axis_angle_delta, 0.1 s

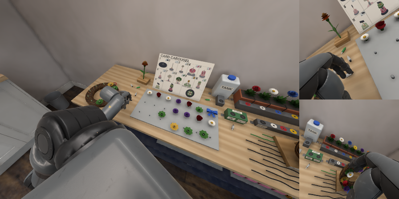R 520 -312 420, 0 0 -100, 100 0 0, 96, tips 17 -13 122, 29 106 123, 6 107 125, -18 107 121. L 302 483 85, 0 0 -100, -85 -53 0, 63, tips 17 -7 124, 27 -87 124, 6 -86 124, -13 -40 66. Base. Head 45 50. Camera 105 54 649, 46 46 -76, 71 -71 0

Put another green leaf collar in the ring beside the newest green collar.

right position: 0.0 0.0 0.0; thumb: 0.0 0.0 0.0
left position: 2.8 -4.2 0.0; rotation: 0.00 0.00 -1.00 8.5; gripper: 6.3; thumb: 0.0 0.1 -0.1; index: 0.0 0.0 0.0; middle: 0.0 0.0 0.0; ring: 0.0 0.0 0.0
base: 0.0 0.0 0.0
head: -0.1 0.0
